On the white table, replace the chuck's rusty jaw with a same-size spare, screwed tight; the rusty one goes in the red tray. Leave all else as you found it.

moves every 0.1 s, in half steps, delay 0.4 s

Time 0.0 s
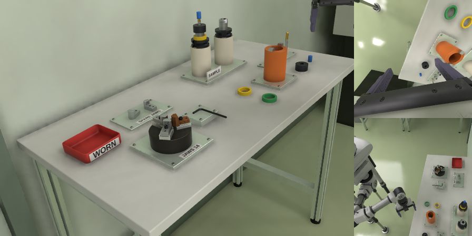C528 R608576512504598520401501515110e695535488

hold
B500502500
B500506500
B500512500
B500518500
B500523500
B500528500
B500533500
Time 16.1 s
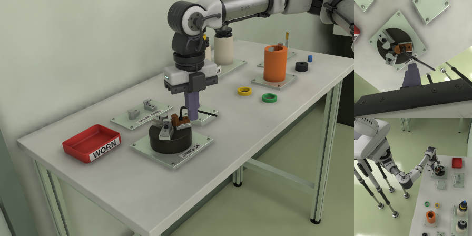C528 R501600437500600500593500537000e583542472

R415500533501510499500
R408500497500512500500
R419498455501512501500e415504489
R442500424501510501500
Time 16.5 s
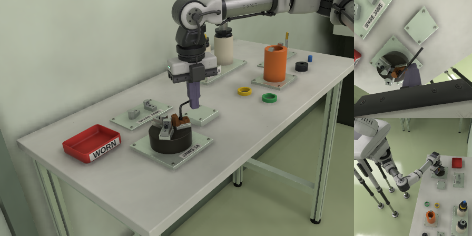C528 R499601454500600500596500529000e590543472

R482500407501510501500
R522498409501512501500
R559498430499512501500
R583498460499510501500
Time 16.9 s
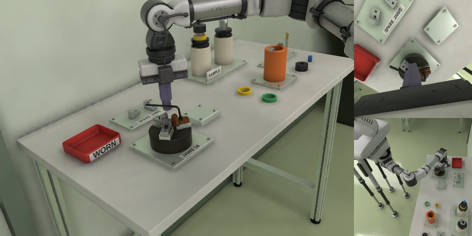C528 R482601450501600500598499521000e572544471

R591500502500510500500
R585500538499512499500
R557500571499512499500
R523500590499510499500
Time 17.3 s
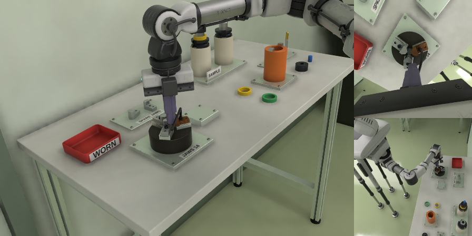C528 R489601434500600500599500513000e570542470

R482500590499510499500
R446500576500512500500e463512501
R420502543501512499500
R408502505501510499500
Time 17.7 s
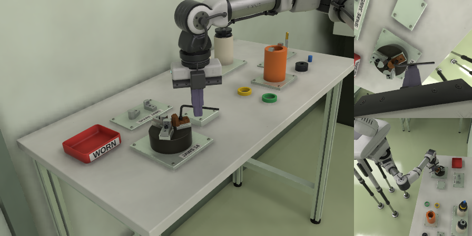C528 R503601444500600500600500505000e588541472

R415500462501510501500
R435498432501512501500
R472498412501512501500
R510500406501510501500
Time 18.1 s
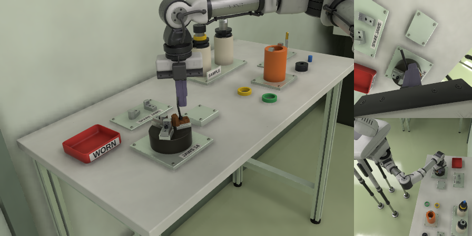C528 R491601456501600499600499497000e583543472

R551500424499510501500
R577498452499512501500
R590498494500512500500e583498514
R587500529500510500500
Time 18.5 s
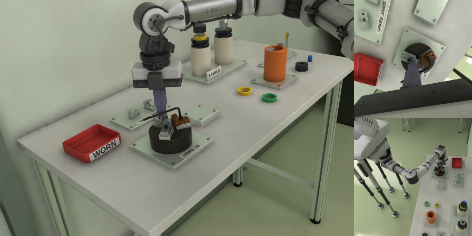C528 R482601439500600500599500488000e568541469

R565500565499510499500
R535500586499512499500
R492500591499512499500
R455502581500512500500
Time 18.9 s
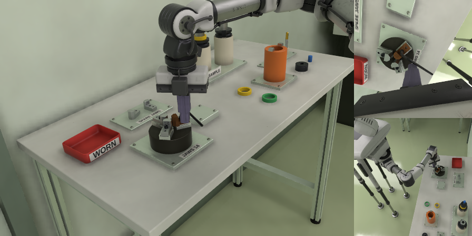C528 R497600435500600501598500481000e578539471

R426502551501510499500
R409500516501510499500
R413500474500512500500
R428500439501512501500
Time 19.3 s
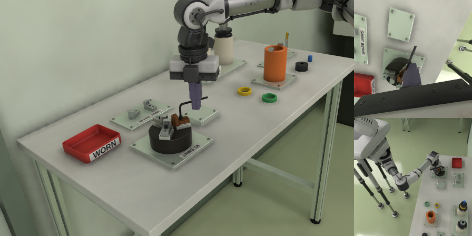C528 R501600452500600499596500472000e591541472

R464498415501512501500e450498489
R502498407501510501500
R542498419500510500500
R573498442499510501500
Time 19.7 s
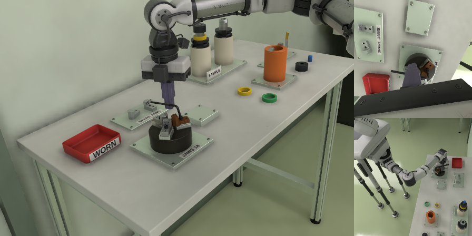C528 R484601452501600499593499464000e575541471

R590500482499512501500
R590500520500512500500
R570500557499512499500
R541500582499510499500
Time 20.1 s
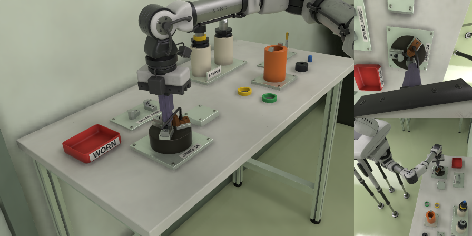C528 R487600435500600500591500457000e569539469

R502500592499510499500e527514503
R465500585501512499500e483514504
R430502558501512499500
R410502526500510500500
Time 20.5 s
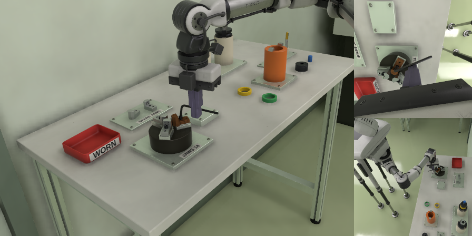C528 R503600444500600500586500449000e590538471

R410500485500510500500
R422500449501512501500
R452498428501512501500
R481498426501512501500
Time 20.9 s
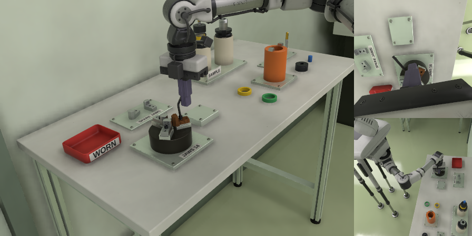C528 R493600456500600500582499443000e585540472

R500500441501510501500
R508496459500510500500
R507478487
R507460510500502500518
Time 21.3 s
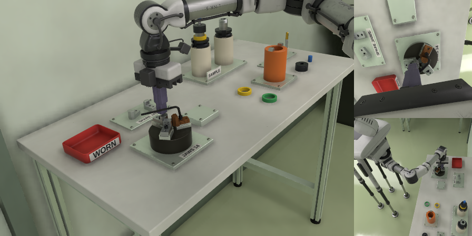C528 R480600445500600500577499436000e569540469

R524460522
R542470522
R547486519
R540496515
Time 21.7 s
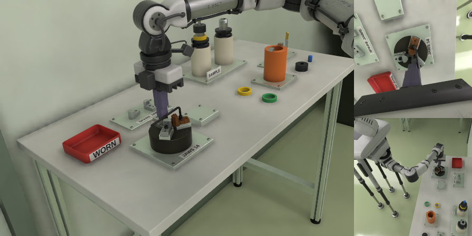C528 R482597439500600500573500432000e567537468

R522502509
R507502504
hold
hold
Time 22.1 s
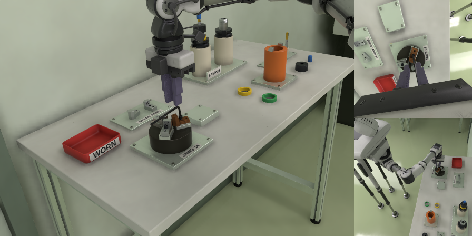C528 R490592443500600501573500432018e576534469

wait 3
R499504499505504494500e486498498
R499508499511508488500
R497514500512508490500
R499518501510504493500
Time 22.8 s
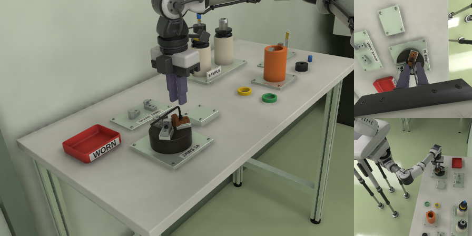C528 R491592444500600500573500432018e579534470

R501524501504502496500
R503524500
R501516501
hold
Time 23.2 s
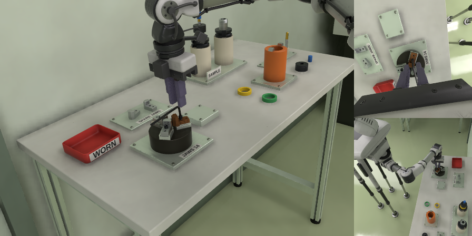C528 R491594444506600506571500429018e574533468

R500500500
R500500500500500500482
hold
R500500500
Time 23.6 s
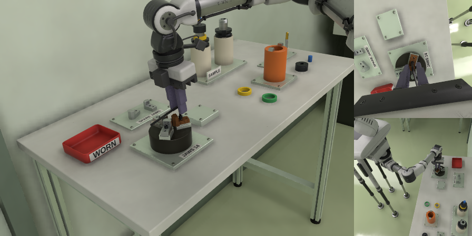C528 R491598444508599508570500429018e573534468

hold
hold
hold
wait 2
R501500501493478505500
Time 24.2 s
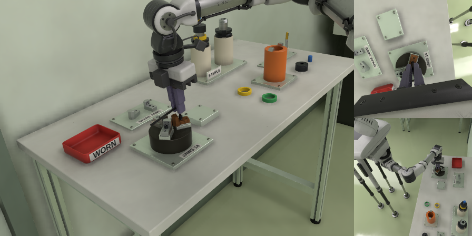C528 R491599444508599508570500429005e573534468

R503500503488452510500
R503500503486424509500
R501500501490404505500e519540512
R501500501494394500500
R500500500499392499500
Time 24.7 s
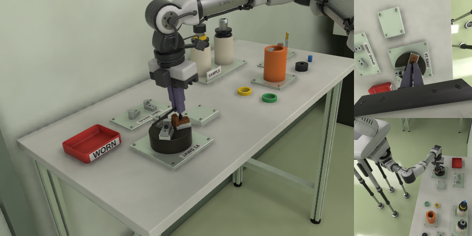C528 R492598444503600504581500441004e576536470

R500500500500390500500
R499502501501390501500
R499502501500390500500
R499502501500392500500e502524504
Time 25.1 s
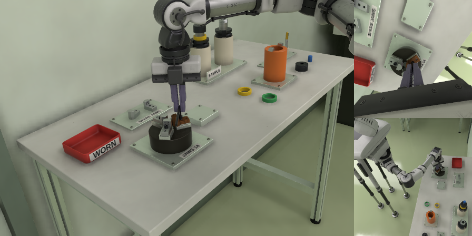C528 R492598444500600500600500501004e579542471

R499502501500392500500
R499500501501390501500
R499500501500390500500
R499500501500394500500
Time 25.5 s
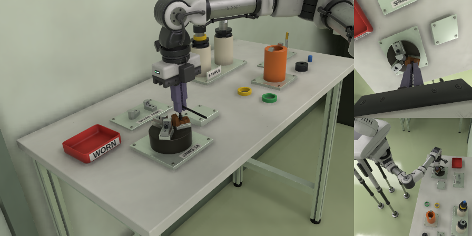C528 R492598445501600500569500572004e579545472

R497500500500408500500e500520503
R499498499500430500500
R497482497500470500500
R496468496499508501500
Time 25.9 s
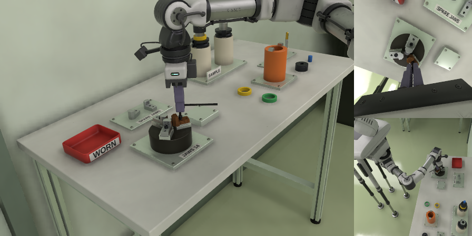C528 R492598445501600500498500600004e578549473

R490472491499540501500
R487488485500560500500
R481500480500570500500
R479500478500574500500
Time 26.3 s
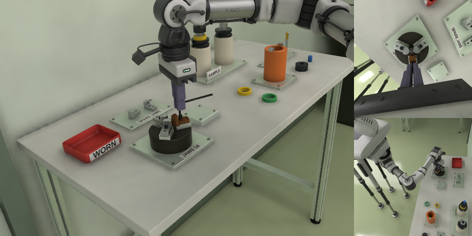C528 R492595444500600500463500593004e578549473

R478500477500576500500
R479502478500576500500
R481502480501572501500
R482502481500562503500
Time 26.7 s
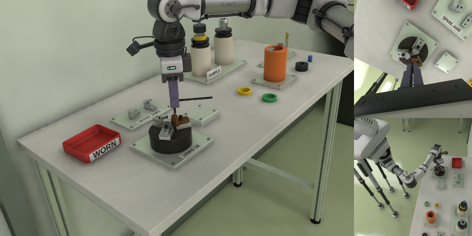C528 R489594441500600500503500600004e575547472

R488510486499544501500
R494516492500528500500
R496514496500514500500
hold
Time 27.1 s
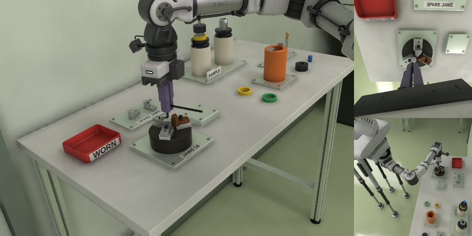C528 R484594437500600500554500584004e569543470

hold
hold
hold
hold
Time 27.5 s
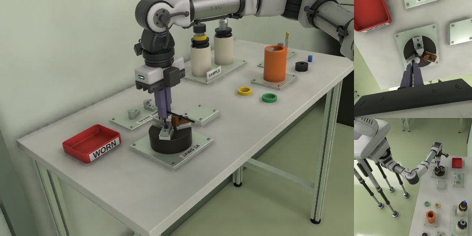C528 R483597435500600500568500573004e567543470

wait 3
R503504500
R504508498
R503512497
R501510499
R500508500500502500500
R499506501500504500500
R500508500500508500500
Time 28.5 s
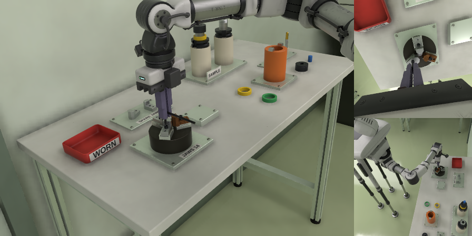C528 R484597435500600500568500573004e568543470

R500508500500512500500
hold
R500508500499504499500
hold
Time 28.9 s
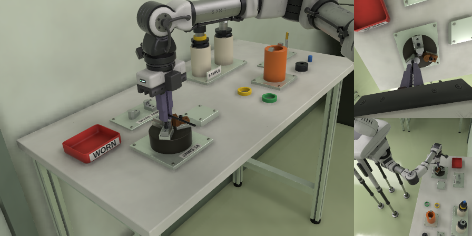C528 R484599435500600500569500573004e568544470

hold
R500504500
R500500500
R500490500
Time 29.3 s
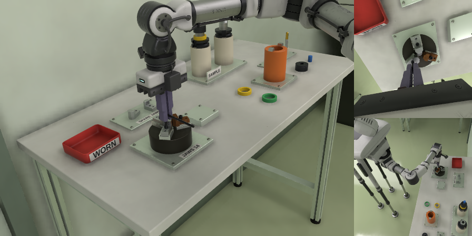C528 R484599435500600500572500569004e568544470

R500478500500498500500
R500480500500492500500
R500490500500488500500
R500498500500490500500
hold
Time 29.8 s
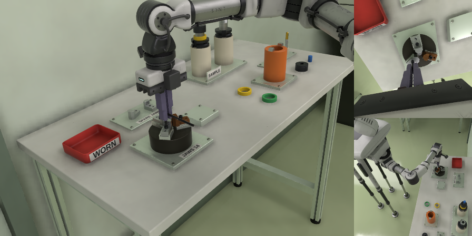C528 R484596435500600500572500569004e568542470

R500500500
hold
hold
hold
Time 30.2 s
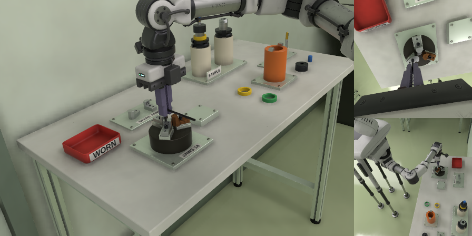C528 R484595435500600500568500573004e568542470

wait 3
R500508500
R499518499
R499518499
R500514500
R500508500500502500500
R500506500500504500500
R499506501500508500500
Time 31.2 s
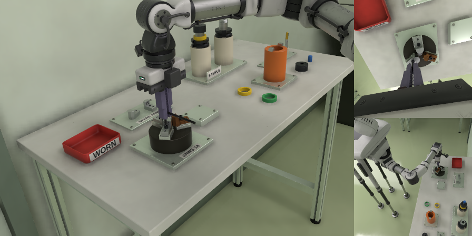C528 R483598435500600500568500573004e568543470

R499506501500512500500
hold
R500506500500504500500
hold
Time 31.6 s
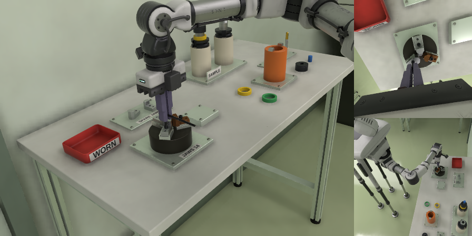C528 R483599435500600500569500572004e568544470

hold
R500504500
R500500500
R500488500
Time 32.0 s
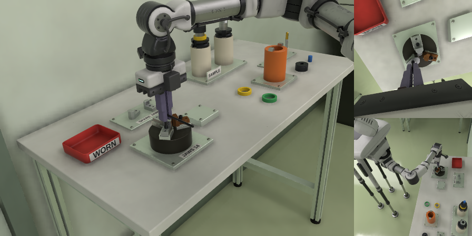C528 R483599435500600500573500569004e568543470

R500478500500498500500e499498499
R500480500500492500500
R500492500500488500500
R499498501500490500500
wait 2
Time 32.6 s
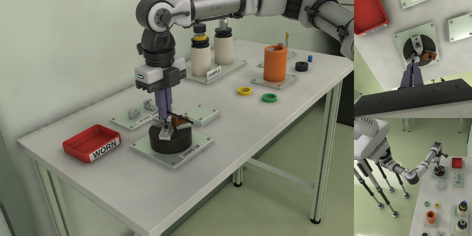C528 R483596435500600500572500569004e568543470

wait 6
R500508500
R500516500
R500518500
R501514501
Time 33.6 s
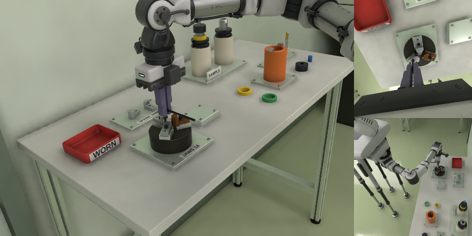C528 R483595435500600500568500573004e568543470

R501510501500502500500
R501506499500504500500
R501504499500508500500
R501502499500512500500
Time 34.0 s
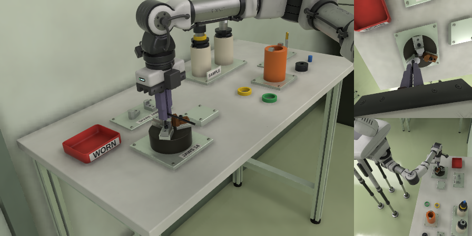C528 R483598435500600500568500573004e568544470

hold
hold
hold
R501500499499500499514
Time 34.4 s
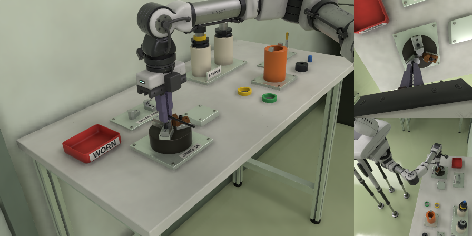C528 R483599435499600500571500571004e568545470

hold
hold
hold
hold
hold
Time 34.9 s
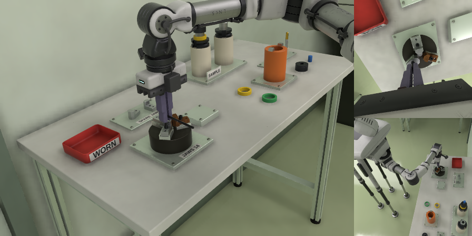C528 R484599435499600500573500569006e568544470

R501476501500492500504
R505454507500480500500
R515462516501452499500
R522488523501426499500
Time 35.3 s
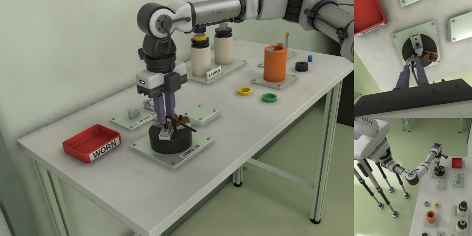C528 R484599435500600500573500569018e568545470

R528504529500412500500
R528504529500410500500e532526510
R527502527501414499500e530524509
R524504525501420499500e524520506
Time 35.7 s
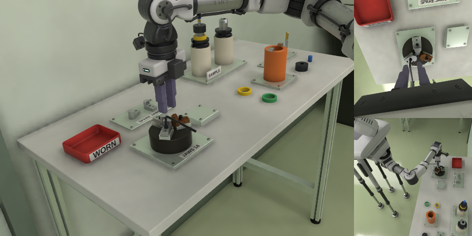C528 R486593438500600500547500588022e571543470

R518516516499442499500
R510526509500466500500
R504522504500484500500
R501510501
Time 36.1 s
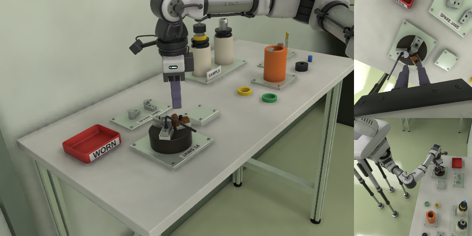C528 R491594443500600501493499600022e576547472

hold
hold
hold
hold
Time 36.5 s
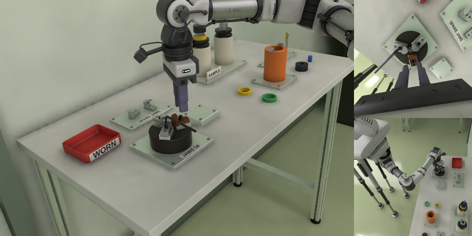C528 R493598445500600500470500595022e579551473

hold
R500514500
R497528500
R497532500
R500526500
R501516499
R500506500
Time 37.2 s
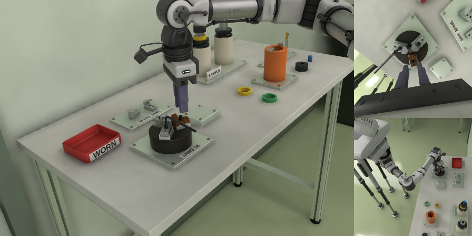C528 R493599445500600500470500596022e579551473

hold
R500500500500500500478
hold
hold
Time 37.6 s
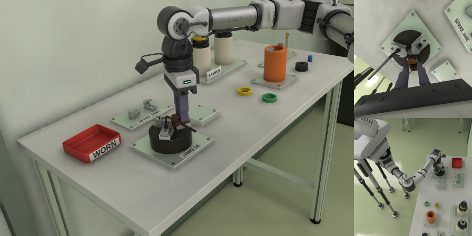C528 R493604445500600500471500596022e579554473

hold
hold
hold
hold
hold
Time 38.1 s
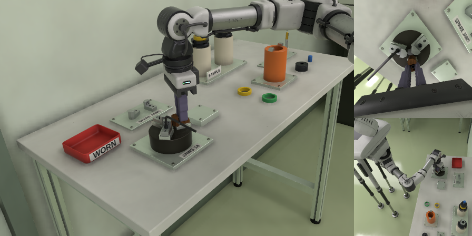C528 R493604445500600500471500596009e579554473

R499478501500482500500
R496456504500464500500
R487434518500468500500
R473432535501478499500
R454462561501476499500
R441500579500466500500
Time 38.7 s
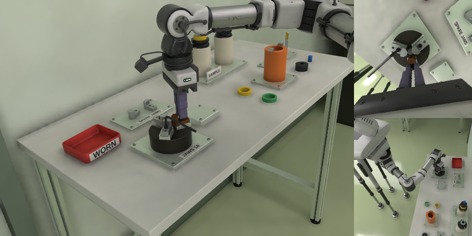C528 R493601445500600500463500593008e579553473

R436524587500460500500
R434530589501458499500
R433532590503458500500
R433532588501458501500
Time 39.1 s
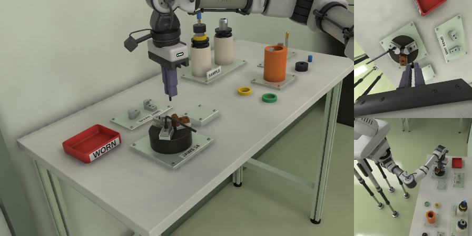C528 R485591454500600500444500583008e575547472

R437534586501458501500
R442534577503462500500
R457536558503472500500
R473534535503482500500
